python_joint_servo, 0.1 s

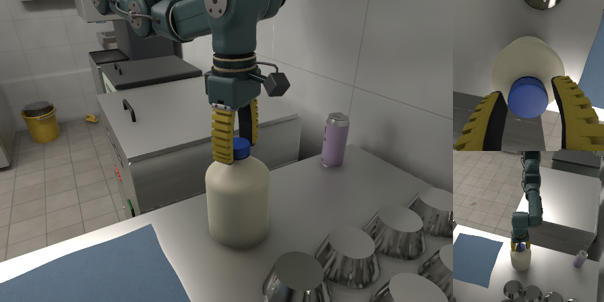R joints -20 18 46 41 0 -104 168, 486 111 178, 1 0 -100, 52 -85 0, 57. Torso joints 453. Base. Camera 903 -94 439, -79 36 -49, 43 90 -3
arm.servo_j([-0.347, 0.312, 0.798, 0.707, -0.002, -1.813, 2.938])
arm.gripper.move(0.057)
torso.move(0.453)
base.move(0.000, 0.000, 0.000)

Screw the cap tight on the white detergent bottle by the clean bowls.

arm.servo_j([-0.346, 0.312, 0.800, 0.709, 0.000, -1.815, 2.746])
arm.gripper.move(0.056)
